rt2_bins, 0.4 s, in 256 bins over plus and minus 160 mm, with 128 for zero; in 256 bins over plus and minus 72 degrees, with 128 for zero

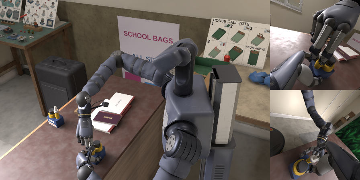R 473 -29 113, 0 -1 -100, -10 100 -1, 34, tips 15 23 124, 24 71 125, 7 71 125, -10 41 66, -21 40 59. L 473 -31 34, -38 -73 -57, -89 46 0, 51, tips 16 -12 124, 24 -78 125, 6 -78 125, -10 -43 56, -22 -42 51. Base. Camera 168 968 1078, 6 -83 -55, -100 -4 -5

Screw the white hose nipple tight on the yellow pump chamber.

0 128 128 128 128 128 207 167 128 128 128 128 128 128 128 128 128 128 128 128 128 128 128 128 128 128 128 128 128 159 128 128 128 128 128 128 128 128 128 128 128 128 128 128 128 128 128 128
